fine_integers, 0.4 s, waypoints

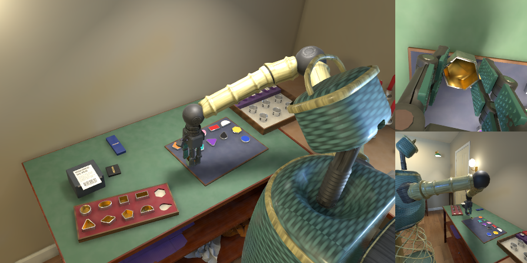R 674 -160 96, 0 0 -100, 98 -22 0, 41. Camera -117 576 1156, 55 -53 -65, -67 -74 4
67364,-16016,9585,-24489,-19670,26,4114

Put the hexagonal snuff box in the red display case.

65159,-1003,8474,-25794,-17854,32,3530
